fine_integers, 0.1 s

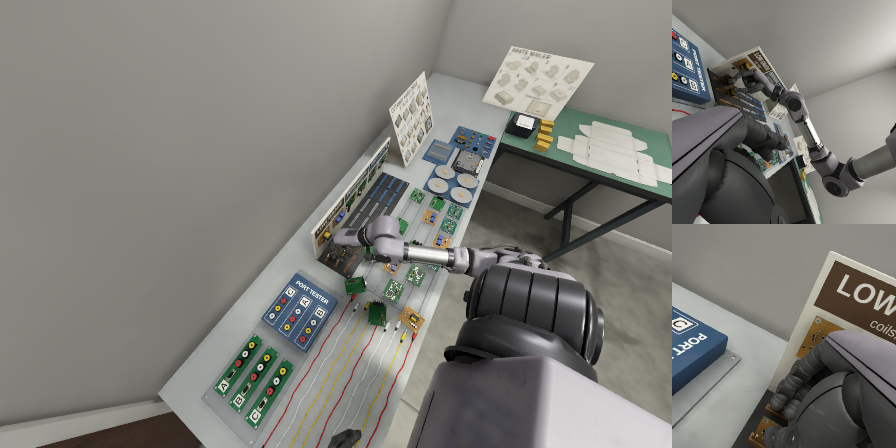R 373 -346 67, 7 28 -96, 99 8 9, 14, tips 15 32 124, 22 61 126, 5 61 125, -11 40 66, -27 37 59. L 66 54 235, -60 -77 22, -75 64 19, 96, tips 15 12 123, 26 -105 124, 5 -106 125, -16 -106 122, -40 -102 103. Base. Head -57 57. Camera 198 -58 805, 29 -46 -84, -84 -54 0
37274,-34605,6745,-19997,-22050,-3809,1388,1479,3224,12420,2170,6122,12573,500,6102,12519,-1134,4039,6577,-2698,3727,5906,6558,5368,23483,7188,-11721,5977,9600,1506,1198,12309,2592,-10543,12444,500,-10620,12530,-1612,-10637,12167,-3973,-10205,10317,0,0,0,-9992,9986

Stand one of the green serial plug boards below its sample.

35054,-35589,9189,-19667,-23052,-882,1422,1489,3231,12421,2141,6117,12573,500,6111,12517,-1140,4039,6592,-2700,3732,5966,6548,5311,23481,7184,-11718,5980,9600,1500,1195,12310,2592,-10540,12445,500,-10616,12531,-1612,-10640,12166,-3972,-10202,10319,3,-1,0,-9988,9986
